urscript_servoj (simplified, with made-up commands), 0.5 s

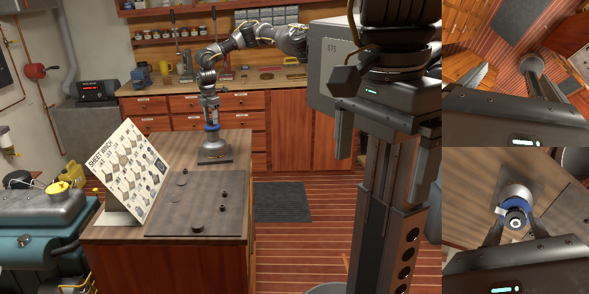R joints 62 94 -83 92 -70 1 73, 293 -681 194, 0 0 -100, -25 97 0, 53. L joints -23 142 28 100 -73 45 131, 466 428 543, 0 0 -100, 0 -100 0, 110. Torso joints 934. Base. Camera 772 694 771, -31 -84 -44, -92 39 -9
right: servoj([1.0850, 1.6395, -1.4411, 1.6013, -1.2142, 0.0234, 1.2820])
right: rq_move(131)
left: servoj([-0.4050, 2.4861, 0.4883, 1.7395, -1.2759, 0.7804, 2.2815])
left: rq_move(0)
set_torso([0.934])
set_base([0.000, 0.000, 0.0000])

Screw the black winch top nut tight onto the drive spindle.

right: servoj([1.1853, 1.6404, -1.5303, 1.6022, -1.2226, 0.0158, 0.1762])
set_base([0.000, 0.000, -0.0002])
